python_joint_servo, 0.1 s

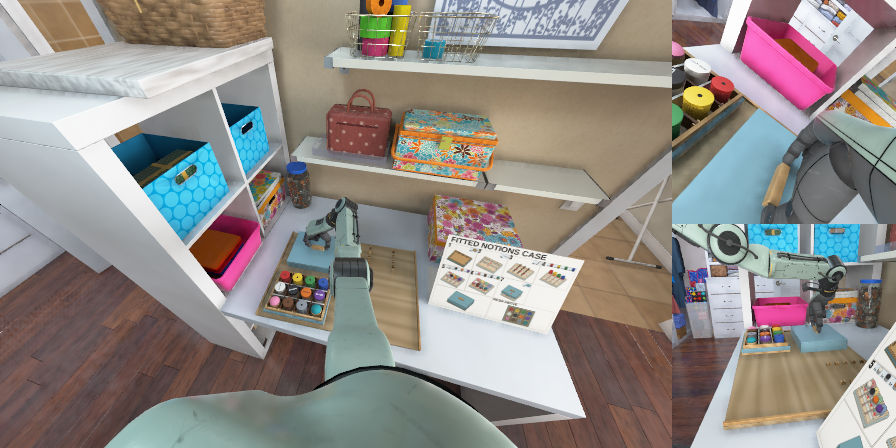R joints -31 50 35 37 -80 -85, 590 457 79, 0 0 -100, -36 93 0, 39, tips 19 16 148, 19 97 150, 8 52 90, -13 49 79. Torso joints 656. Base. Head 33 46. Camera 98 44 877, 59 37 -72, 54 -84 0
arm.servo_j([-0.549, 0.865, 0.619, 0.641, -1.393, -1.479])
arm.gripper.move(0.039)
arm.move_thumb(0.019, 0.016, 0.148)
arm.move_index(0.019, 0.097, 0.150)
arm.move_middle(0.008, 0.052, 0.090)
arm.move_ring(-0.013, 0.049, 0.079)
torso.move(0.656)
base.move(0.000, 0.000, 0.000)
head.move(0.568, 0.801)

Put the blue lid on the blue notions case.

arm.servo_j([-0.549, 0.871, 0.592, 0.643, -1.372, -1.494])
arm.gripper.move(0.033)
arm.move_thumb(0.019, 0.020, 0.148)
arm.move_index(0.019, 0.092, 0.150)
arm.move_middle(0.008, 0.052, 0.089)
